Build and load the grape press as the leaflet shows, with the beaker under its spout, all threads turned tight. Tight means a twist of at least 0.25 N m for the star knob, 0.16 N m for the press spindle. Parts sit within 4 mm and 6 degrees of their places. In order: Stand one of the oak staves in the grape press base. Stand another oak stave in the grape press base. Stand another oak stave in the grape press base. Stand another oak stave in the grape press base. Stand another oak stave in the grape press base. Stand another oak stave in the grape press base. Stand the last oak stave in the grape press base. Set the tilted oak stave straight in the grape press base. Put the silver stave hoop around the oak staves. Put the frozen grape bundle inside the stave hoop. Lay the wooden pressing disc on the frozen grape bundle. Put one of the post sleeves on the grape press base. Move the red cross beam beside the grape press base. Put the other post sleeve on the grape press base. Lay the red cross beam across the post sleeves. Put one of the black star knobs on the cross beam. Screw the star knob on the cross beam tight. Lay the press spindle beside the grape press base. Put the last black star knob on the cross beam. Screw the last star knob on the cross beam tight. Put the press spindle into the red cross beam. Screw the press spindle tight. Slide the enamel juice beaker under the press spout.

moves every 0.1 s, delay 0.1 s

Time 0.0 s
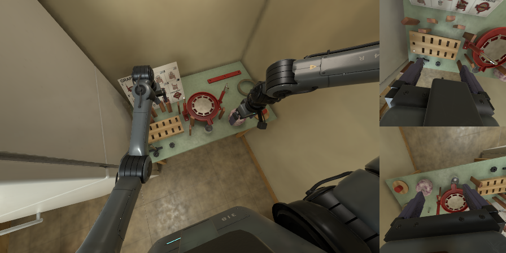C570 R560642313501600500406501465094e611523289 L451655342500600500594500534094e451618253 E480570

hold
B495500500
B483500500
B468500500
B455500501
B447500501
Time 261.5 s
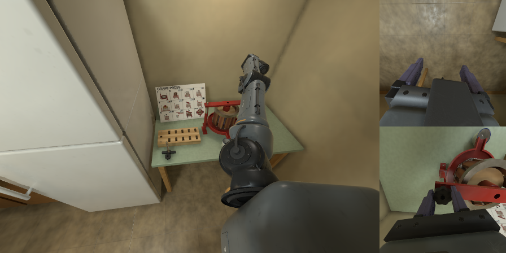C546 R601628437500600499402500479040e563562368 L448692193500600500508500600094e533657172 E415546

R502501502501553498500
R501501502500554498500e499501501
R501501502500554499500
R501501502501553499500
R501501502500549499510e498503501
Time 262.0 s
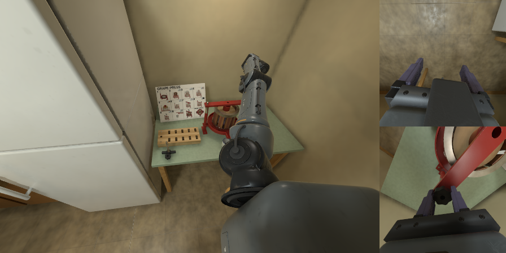C546 R601628437500600499423501564040e562562368 L448692193500600500508500600094e533657172 E415546

R501501502500531499500
hold
R500500503501502499500
hold
hold
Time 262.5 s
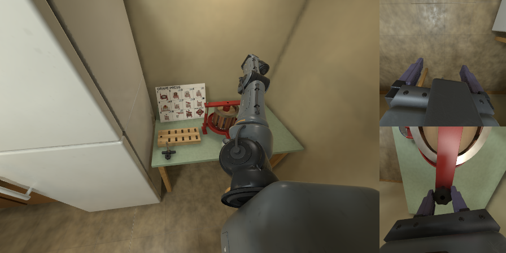C546 R601628437501600499460501592040e562563368 L448692193500600500508500600094e533657172 E415546

hold
hold
hold
hold
hold
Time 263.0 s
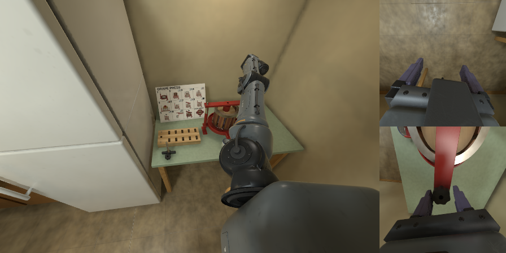C546 R601628438501600500460501592050e562563368 L448692193500600500508500600094e533657172 E415546

R500500500
hold
R501500500500497500500
R501500500499478500500
R500500500499458500500
R500500500500449500500
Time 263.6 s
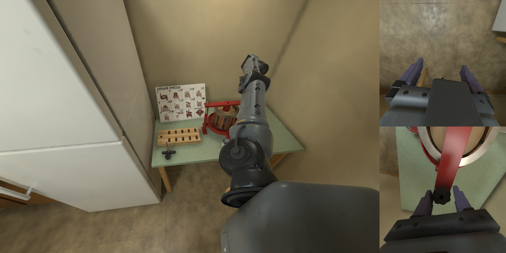C546 R601628438501600499440501580050e562562368 L448692193500600500508500600094e533657172 E415546

R500500500500448501500
R500500499499448501500
R500500499499448500500
R500500500500447500500
R500500500500447500500
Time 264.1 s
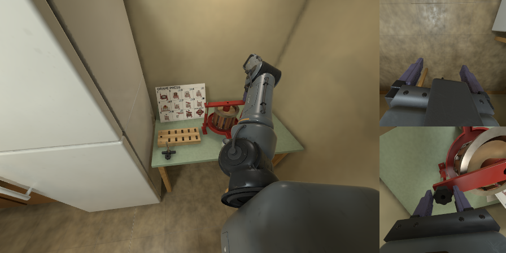C546 R601628438501600499400501494050e566554365 L448692193500600500508500600094e533657172 E415546

R500500500500448500500
R500500500500448501500
R500500500499448501500
R501500500499448500500
R500500500500448500500
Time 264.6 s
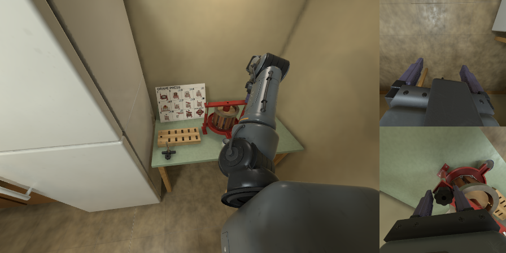C546 R601628438501600499461500408050e567545362 L448692193500600500508500600094e533657172 E415546

R500500499500451501500
R500500500500470501500
hold
R500500500500499500500
hold
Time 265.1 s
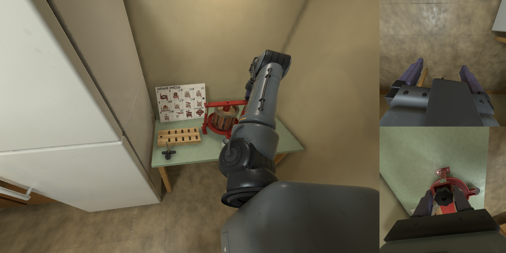C546 R601628438501600499507499400050e567543361 L448692193500600500508500600094e533657172 E415546

R500500500500497500500
R500500500500478500500
R500500500500458500500
R500500500500450500500
R500500500500448501500
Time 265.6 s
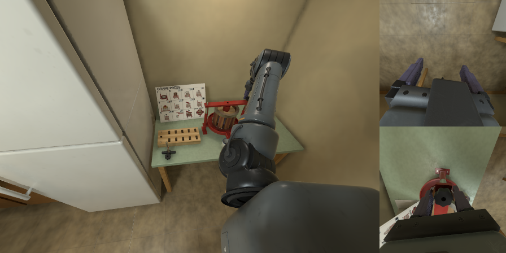C546 R601628438501600500548499412050e566542361 L448692193500600500508500600094e533657172 E415546

R500500500499448501500
R500500500499448500500
R500500500500448500500
R501500500500448501500
R501500500500448501500
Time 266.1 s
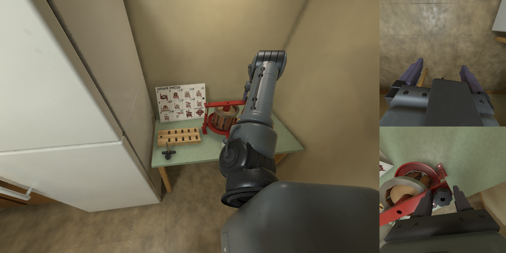C546 R601628438501600500600499492050e564542362 L448692193500600500508500600094e533657172 E415546

R500500500499448501500e500502500
R500500500499448501500
R499500500500448501500e499500500
R500500499500447500500e499498500
R500500500499447500500e500499500
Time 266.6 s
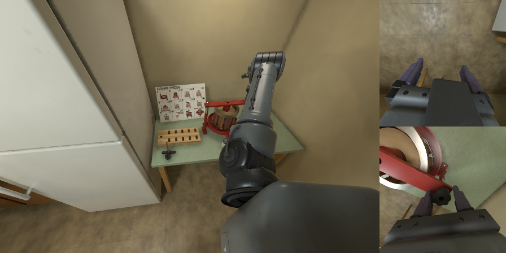C546 R601628438501600500561500580050e564543362 L448692193500600500508500600094e533657172 E415546

R500500500499448501500
R500500500500448501500e501500500
R500500500500447500500e500499500
R500500500499447500500e500498499
R500500500499448500500
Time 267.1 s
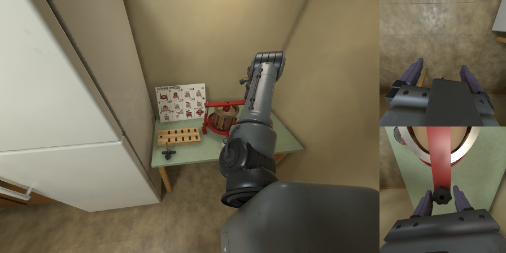C546 R601628438501600500465501594050e564543362 L448692193500600500508500600094e533657172 E415546

R500500500500448501500
R500500500500447501500
R500500500499451500500
R500500500499470500500
R500500500500490500500
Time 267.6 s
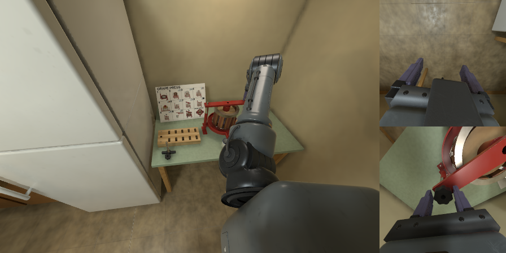C546 R601628438501600499404501528050e564545363 L448692193500600500508500600094e533657172 E415546

R500500500
R500500500500500500486
hold
hold
hold
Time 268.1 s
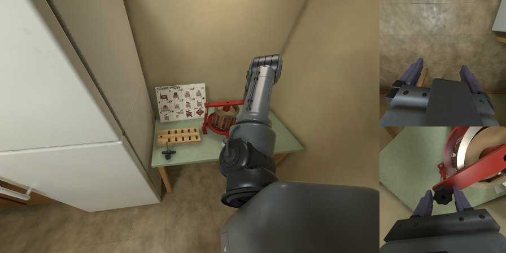C546 R601628438501600500403501524050e565546363 L448692193500600500508500600094e533657172 E415546

hold
hold
hold
R501500499500501500494
hold
hold
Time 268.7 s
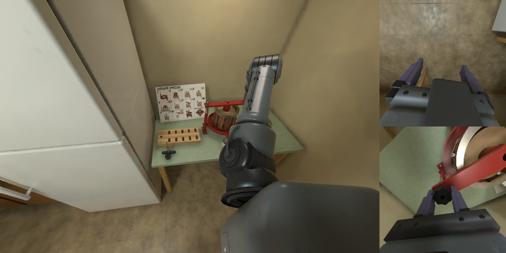C546 R601628438501600500403501525041e565546363 L448692193500600500508500600094e533657172 E415546

R501500500500522500500
R501500500500544499500
R501500500501552499500
R501500500501553499500
R500500500500552499500
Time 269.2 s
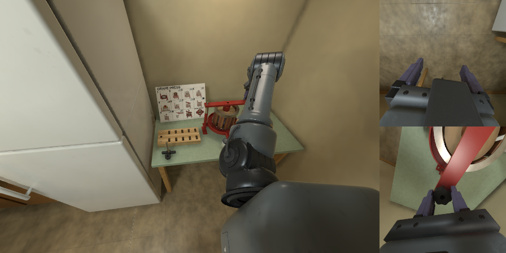C546 R601628438501600500436501577041e564543362 L448692193500600500508500600094e533657172 E415546

R500500501501552500500
R500500501501553500500
R500500502501553499500
R500500502501552499500
R499500503501552499500
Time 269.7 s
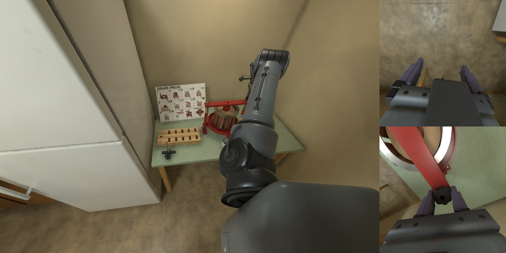C546 R601628437501600499540501592041e566541361 L448692193500600500508500600094e533657172 E415546

R500500503501552499500
R500500504502552499500
R500500504502552499500
R500500505502549499500
R501500505501530499500
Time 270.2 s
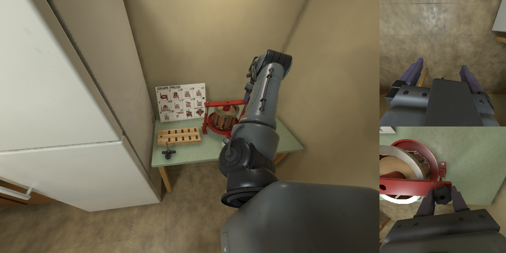C546 R601628437500600499596500527041e567543361 L448692193500600500508500600094e533657172 E415546

R501500505501510499500
hold
hold
R501500505501521498500
R502500505501544498500
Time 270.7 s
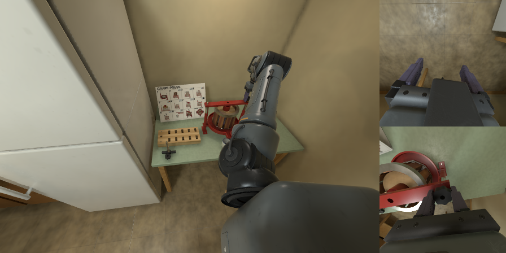C546 R601628437500600498600500504041e568544361 L448692193500600500508500600094e533657172 E415546

R502500505502552498500e498517507
R502500505502552498500
R502500505501552498500
R503500505501552499500
R503500504501552499500
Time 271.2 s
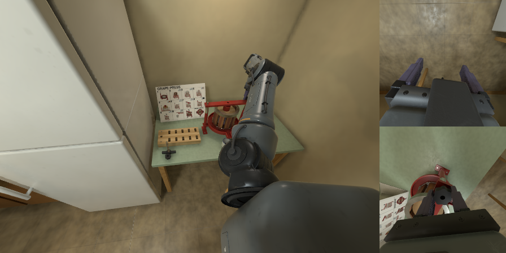C546 R600628437500600499559499419040e567551364 L448692193500600500508500600094e534657172 E415546

R503500504501552498500
R503500504501552498500
R503500503501552498500
R503500503501552499500
R503500503501553499500e499504501
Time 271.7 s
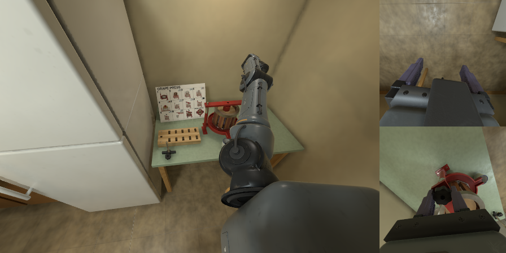C546 R600628437500600499464499407040e563561367 L448692193500600500508500600094e534657172 E415546

R503500502501553498500
R503500502500552498500e500500501
R503500502500552499500
R503500502501552499500e500500499
R502500501501552498500e501499500
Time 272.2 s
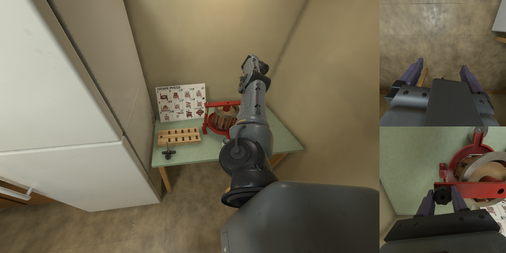C546 R601629438500600499402500480040e563562368 L448692193500600500508500600094e534657172 E415546

R502500501501552498500e500500500
R501500501500552499500e499500500
R501500501500553499500e499501501
R501500501500553499500
R500500501500549499510
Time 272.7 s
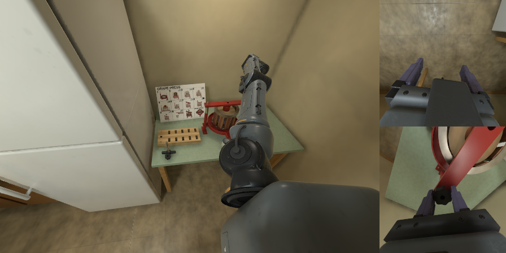C546 R601629437500600500430500571040e563562368 L448692193500600500508500600094e533657172 E415546

R500499502500530499500
R500499502500510499500
hold
hold
hold
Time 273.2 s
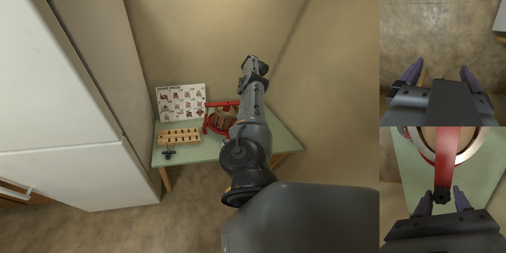C546 R601628438501600500461500592050e562564368 L448692193500600500508500600094e533657171 E415546

hold
hold
hold
R500500500500478500500
R500501500500456500500
R501500500499448500500
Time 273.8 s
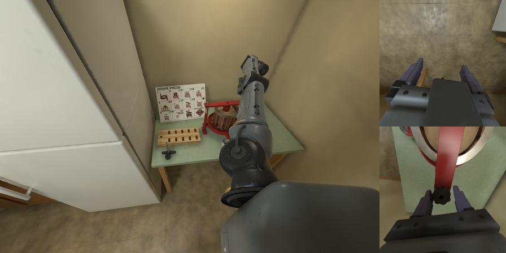C546 R601629438501600500449501586050e562563368 L448692193500600500508500600094e533657172 E415546

R500500500499448500500
R500500500500447500500
R500500500500447501500
R500500500499448501500
R500500500499448500500
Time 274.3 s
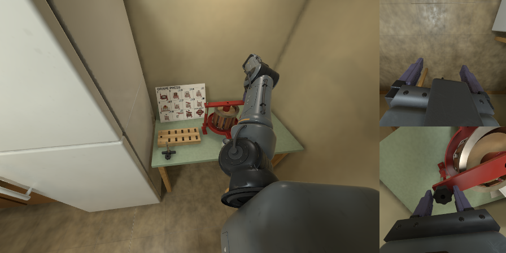C546 R601629438501600500400501503050e566555365 L448692193500600500508500600094e533657172 E415546

R500500500500448500500
R501499500500448500500
R500500499500448500500
R500500499500448501500
R500500500499448501500
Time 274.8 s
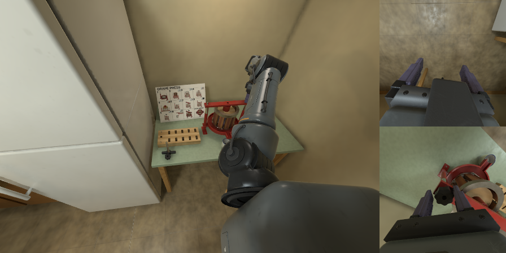C546 R601629438501600500443500418050e567546362 L448692193500600500508500600094e533657172 E415546

R500500500500451500500
R500500500500470500500
R500500500500490500500
R500500500
hold
